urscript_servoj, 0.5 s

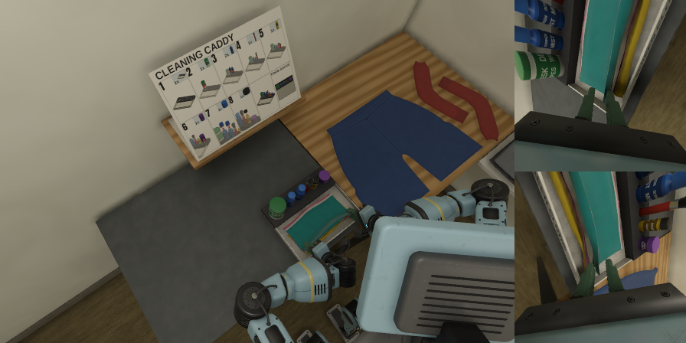R joints 74 67 -86 139 15 -72 -6, 413 -260 64, 62 1 -79, 79 0 62, 20. L joints 101 2 -110 111 34 -94 27, 415 -44 64, 62 0 -79, -79 0 -62, 20. Torso joints 417. Base. Camera 374 230 1210, 32 -24 -92, -60 -80 0
servoj([1.2944, 1.1637, -1.4969, 2.4223, 0.2622, -1.2634, -0.1116]) # right
rq_move(208) # right
servoj([1.7590, 0.0431, -1.9124, 1.9440, 0.5931, -1.6480, 0.4677]) # left
rq_move(208) # left
set_torso([0.417])
set_base([0.000, 0.000, 0.0000])

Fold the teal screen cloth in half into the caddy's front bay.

servoj([1.3442, 1.1987, -1.4611, 2.4959, 0.4053, -1.3202, -0.1484]) # right
servoj([1.7887, 0.0612, -1.8142, 1.9972, 0.7364, -1.6797, 0.4264]) # left
